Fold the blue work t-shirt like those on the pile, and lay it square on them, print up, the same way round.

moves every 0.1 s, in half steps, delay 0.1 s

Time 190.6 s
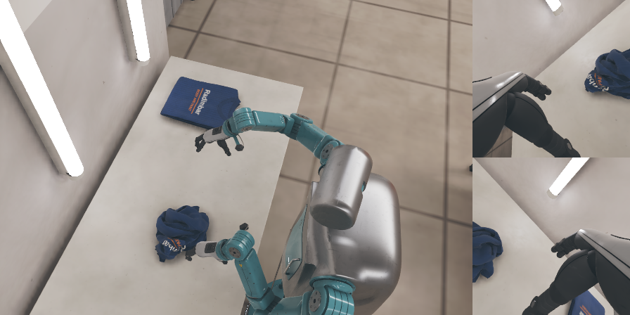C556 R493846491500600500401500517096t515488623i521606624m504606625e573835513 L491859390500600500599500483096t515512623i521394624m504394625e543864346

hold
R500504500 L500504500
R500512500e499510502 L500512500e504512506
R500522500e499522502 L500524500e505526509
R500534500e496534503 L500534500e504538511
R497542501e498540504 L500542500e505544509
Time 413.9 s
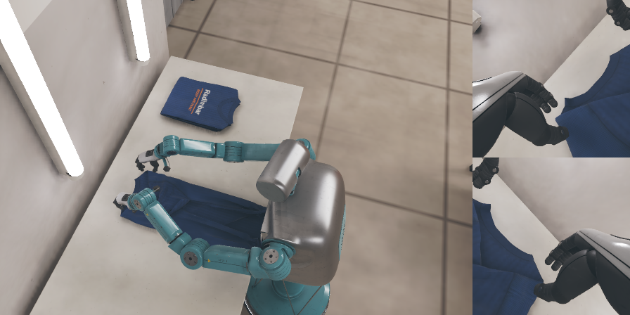C556 R418920516496600500402496517036t515521625i521573626m504572625e513894524 L403920467496600502591504459037t515479625i521428626m504428625e479890408

R480530504499504493500 L476532504497498492500
R485538504500504491500 L480538504495500491500
R489538504499504493500 L488538503496500494500
R494530504498502495500e491478491 L493532501498500495500
R497516501e496484500 L496518500
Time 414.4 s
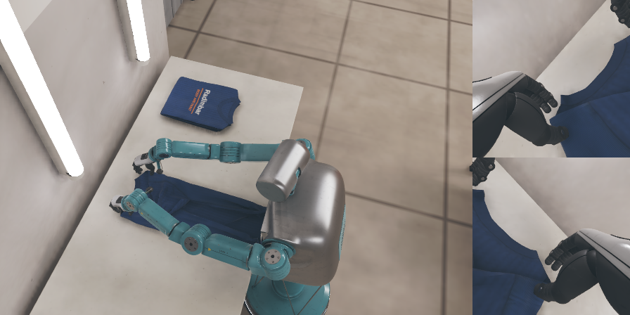C556 R415929517503600499402503520036t515521625i521573626m504572625e509887519 L399929468503600499591497459037t515479625i521428626m504428625e480880419

R499504502e497494501
R500502500500500500500
hold
hold
hold
hold
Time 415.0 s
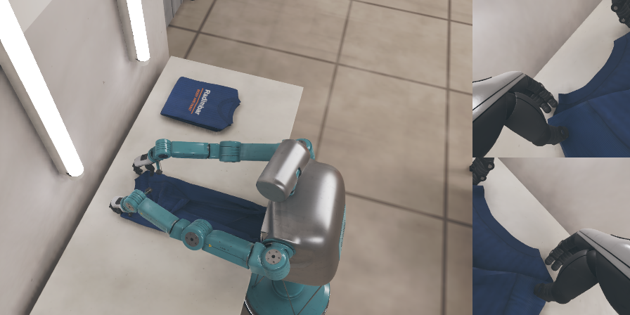C556 R415929517503600499402503520036t515521625i521573626m504572625e509886519 L398929468503600499591497459037t515479625i521428626m504428625e480878420

hold
R500506500 L500506500
R500512500 L500514500
R500518500 L500518500
R502518501 L500516500
R501514498 L502514501
R500514500
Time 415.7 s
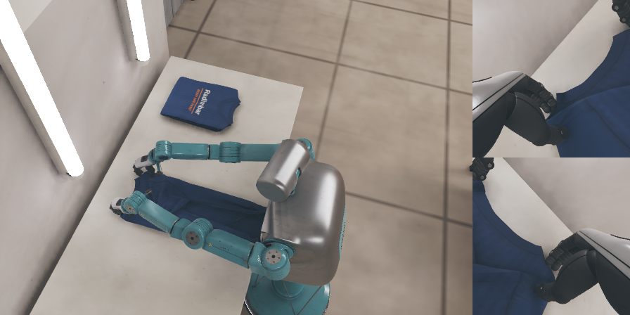C556 R415932517503600499402503520036t515522624i521573626m504572625e510887518 L398932468503600499591497459037t514479625i521428626m504428625e481878421

Lt501500500
hold
Rt501499500 Lt502501500
hold
Rt501498500
hold
Rt501498501 Lt503501500
hold
Rt501501501i500496500m500497500 Lt502498501i500504500m500503501
R502512501t501504500i500494500m500495500 L500510500t501497501i500506500m500504500
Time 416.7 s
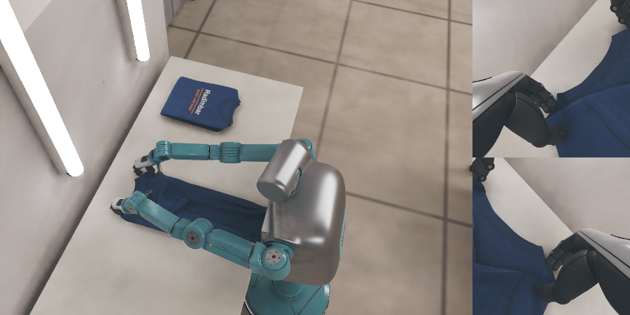C556 R415932517503600499402503520036t514522624i521573626m504572625e509887518 L399932468503600499591497459036t514478624i521428626m504428625e481878421

R504512500t501505500i500494500m500495500 L501510498m500505500
R504512500i500494500m500495500 L501512498t501495500i500506500m500506500
R504512502t501504500i500494500m500495500 L503512499t501495500i500506500m500505500
R504512502t501504500i500494500m500495500 L504512497t501495500i500506500m500505500
Rt500504500i500493500m500495500 Lt501494500i500506500m500506500
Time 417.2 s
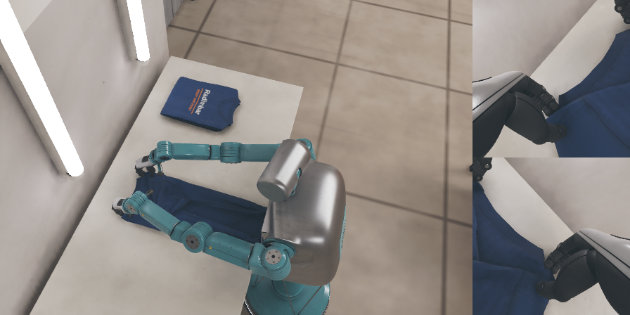C556 R416932516503600499402503520022t515526624i521563626m504564625e510889519 L400932467503600499591497459023t514474625i521437626m504436626e480882418

R504512502t500504500i500493499m500495500 L501510498t501494500i500507500m500506500
R504512500t501505500i500493499m500495500 L504512497t501494500i500507500m500506500
Rt501505500i500494500m500494500 Lt501493499i500507499m500506499
R504512502t501505500i500495500m500494500 L502512496t502493499i500508499m500506499
R504512502t501506500i500494500m500494500 L502512496t502497500i500508499m500506500
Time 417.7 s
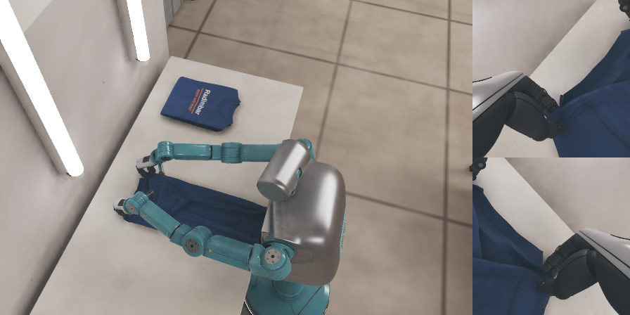C556 R417932516503600499402503520011t514530625i521555626m504557626e511890520 L400932467503600499591497459011t514470625i521445626m504443625e480884416

R504512500t500506500i500493499m500494500 L502510496i500507499m500505500
R504514500i500493498m500493499 L502510496i500506498m500505500
R504514500t500502499m500493499 L504512497m500506499
Rt501513496i499493497m501495497 Lt502489497i499506498m500504498
R504512502t503528490i498485493m501491495 Lt503474491i498514494m500508496
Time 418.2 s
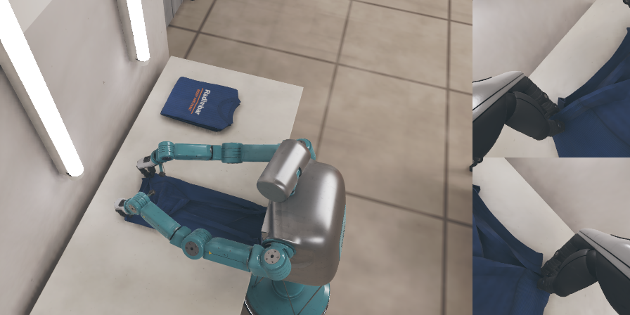C556 R418932516503600499402503520003t514531625i521547625m504551626e512892521 L401932467503600499591497459002t514469625i521453624m504450626e480887414

Rt505540482i497477488m501487492 Lt506461483i496522488m501512493
Rt506542480i497475486 Lt506460480i497524486m501512492
Li497525486
Rt505540479 Lt506460480m502512493
Rt505540479m498487492
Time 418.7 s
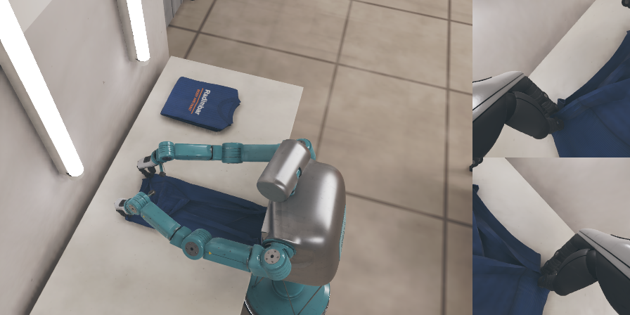C556 R418932516503600499402503520000t515534625i521548625m507550625e512892521 L401932467503600499591497459000t514466624i521452625m505452624e480887414

Ri496474485
Rt505540479
Rm499486492 Lt506460479
L499510497
R502504501500502500500 L500502496499498502500m503511494
R504494502501502503500 L502494496500498504500
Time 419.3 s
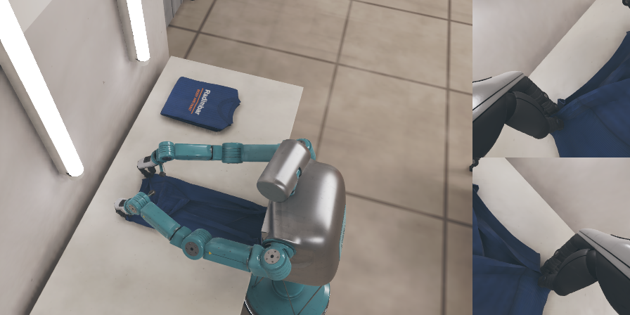C556 R418932516503600499402503520000t515535625i522549625m506550625e512892521 L401932467503600499591497459000t514465624i522452625m503453624e480888414

R504484500502500505500t505540479 L504482497502498505500
R504474500503500508500 L505472498503498508500t506459480
R507470499503502508500 L506468496505496509500
R507470499503500508500 L508472497503496508500
R507470499502500510500 L508470497503498508500t506459479m503511493
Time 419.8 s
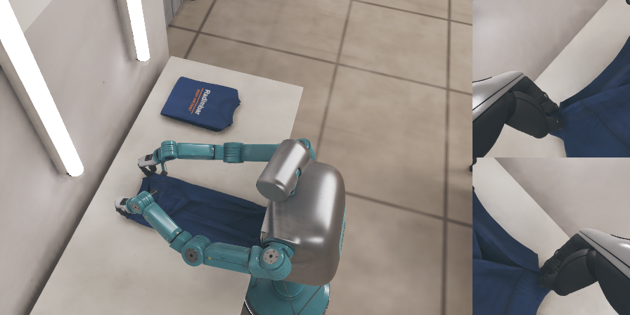C556 R419926516497600501402496521000t515535625i522549625m506550625e514896525 L402926466496600501592504462000t515465625i522451625m503454624e480892408

R510470498500500509500 L510470498503498508500
R512470497501500507500 L511472496503498508500
R513472495503500508500 L512472497503498508500
R513472495503500508500 L513472495504498506500
R513474495501500507500 L513474495504498506500
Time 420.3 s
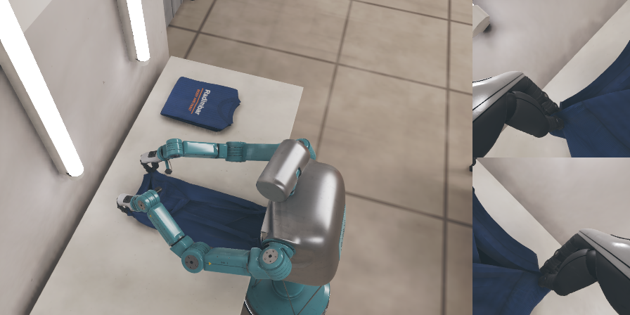C556 R422918515488599503403488521000t515535625i522549625m506550625e517899528 L405918466488599504592512464000t515465625i522451625m503454624e480896403

R512478497501500507500 L512478497502498505500
R510484498 L511484496502498505500
R505492498 L505492498
hold
hold
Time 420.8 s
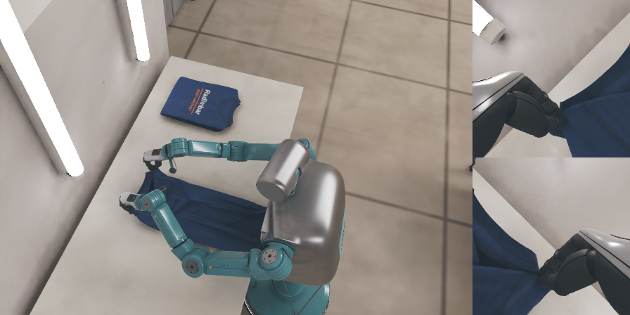C556 R424913514484599504404484521000t515535624i522549625m506550625e518900529 L407913465484599506592517466000t515465625i522451625m503454624e480897401

hold
hold
hold
R508492497502500505500e506506514 L511494496501500503500
R519484493502500510500e516512523 L521484493503500508500
R529480490502500514500e522520524 L532478489505498513500
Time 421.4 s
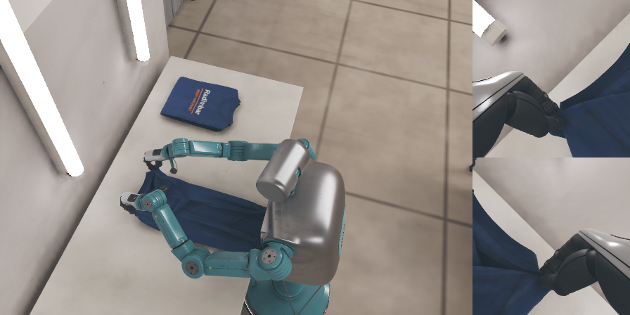C556 R426912514481598505404480521000t514535624i522549625m506550625e519901532 L409912464481598506592520466000t515464625i522451625m503454624e481899399

R535474488503500517500 L537476487506498516500
R535476488503500517500 L537476487506498516500
R532476489504500515500 L536476486506498514500
R529478490504502515500 L532478489506498512500
R524482492503502512500 L527482491504498511500
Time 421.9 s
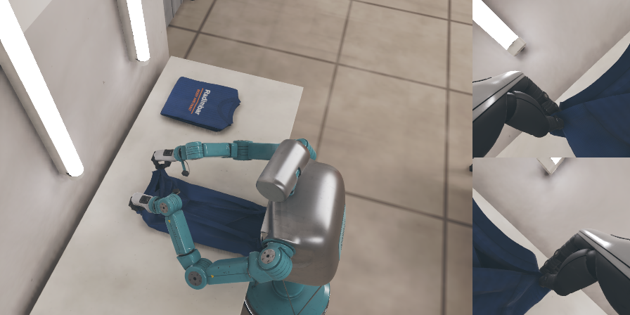C556 R434905511466594508409465521000t514536624i522548625m506550625e525907536 L419905461468594511589534469000t515464625i522451625m503454624e484906392

R513492495 L513490495
Rt506539480
hold
hold
hold
hold
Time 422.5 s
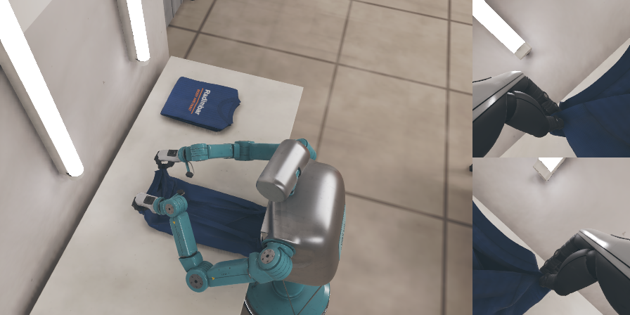C556 R436904510463593508410462521000t514536624i522548625m506550626e526908536 L420904460465593512588537470000t515464625i522451625m503454624e484907391

B496500500
B488500500
B476500500
B465501500
B456501500
